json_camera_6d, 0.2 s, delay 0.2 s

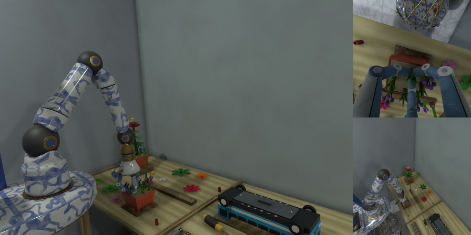R -199 326 1115, 6 98 18, -51 -12 85, 7, tips 0 -12 132, 9 5 132, -10 5 132. Base. Camera 599, -6 -98 -18
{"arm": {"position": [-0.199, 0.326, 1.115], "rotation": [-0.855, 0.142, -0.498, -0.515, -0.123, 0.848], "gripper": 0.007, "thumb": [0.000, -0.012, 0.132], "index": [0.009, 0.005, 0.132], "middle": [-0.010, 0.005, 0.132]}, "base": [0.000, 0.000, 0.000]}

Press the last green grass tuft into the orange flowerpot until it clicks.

{"arm": {"position": [-0.198, 0.341, 1.117], "rotation": [-0.855, 0.142, -0.499, -0.515, -0.123, 0.848], "gripper": 0.011, "thumb": [0.000, 0.007, 0.116], "index": [-0.015, -0.009, 0.106], "middle": [0.014, -0.009, 0.106]}, "base": [0.000, 0.000, 0.000]}
